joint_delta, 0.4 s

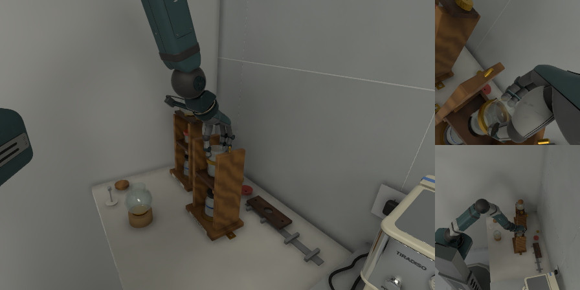R joints 52 43 116 -17 -1, 398 -412 246, -1 -1 -100, 63 -78 0, 42, tips 15 15 125, 21 72 125, 4 72 125. Torso joints 808. Base. Camera -214 -319 540, 90 -14 -41, -13 -99 4

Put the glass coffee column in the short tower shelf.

R499517495487492485t500511499i500493499m500495499 B500500500
